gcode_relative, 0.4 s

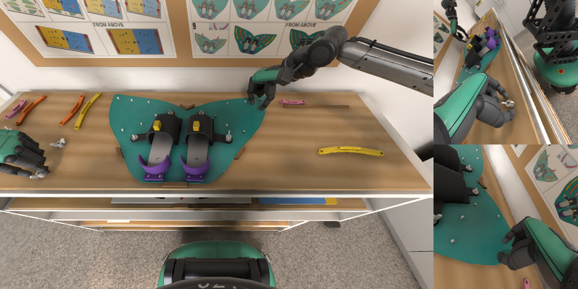R 563 -128 49, 0 0 -100, 72 69 0, 10, tips 15 29 125, 15 65 126, 6 44 74, -10 41 66, -21 39 60. L 337 441 33, 0 0 -100, -13 99 0, 15, tips 15 -26 124, 15 -67 126, 6 -43 74, -10 -41 66, -22 -39 60. Base. Head 0 43. Camera 173 0 386, 57 0 -82, 0 -100 0

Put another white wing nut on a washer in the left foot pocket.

T1 G91 G1 X0.0 Y0.0 Z0.0 A0.0 B0.0 C0.0 S9.6
T2 G91 G1 X0.1 Y0.3 Z-1.3 A0.0 B0.0 C0.0 S9.2
T2 M100 (thumb) -0.1 -5.0 0.0
T2 M100 (index) 0.1 5.7 0.0
